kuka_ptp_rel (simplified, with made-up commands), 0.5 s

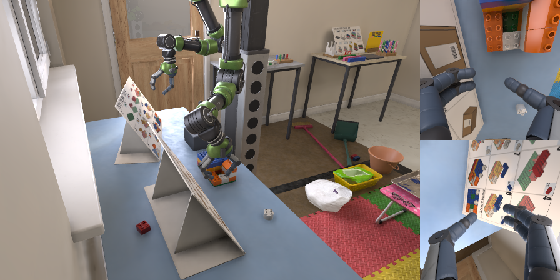R joints -10 -40 142 7 -109 10, 269 -172 207, 53 10 -84, 84 -2 54, 46, tips 0 -32 146, 12 31 147, -12 32 147. L joints 45 -8 99 -35 -110 -61, 245 469 71, 1 3 -100, -98 19 -1, 45, tips 0 32 130, 12 -30 130, -12 -30 130. Torso joints 705. Base. Camera 629 1199 660, -38 -80 -47, -91 42 1

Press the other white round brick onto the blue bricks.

L: PTP_REL {A1 16.00, A2 9.79, A3 -14.05, A4 17.76, A5 -0.01, A6 33.85}
L: GRIP(45.5)
